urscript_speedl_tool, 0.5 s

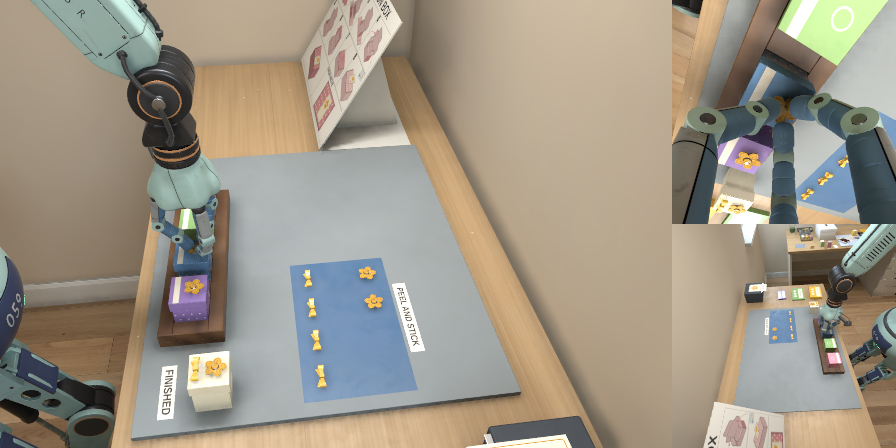R -200 580 622, 1 100 0, 99 -1 11, 11, tips 0 -12 146, 12 7 146, -13 7 146. Base. Camera 673, 1 66 75, 100 -1 0

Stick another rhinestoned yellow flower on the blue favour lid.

speedl(in_tool([0.000, 0.000, 0.004, 0.00, 0.00, 0.00]), a=5)
rq_move(255)
set_thumb([0.000, 0.000, 0.000])
set_index([0.000, 0.000, 0.000])
set_middle([0.000, 0.000, 0.000])
set_base([0.000, 0.000, 0.000])
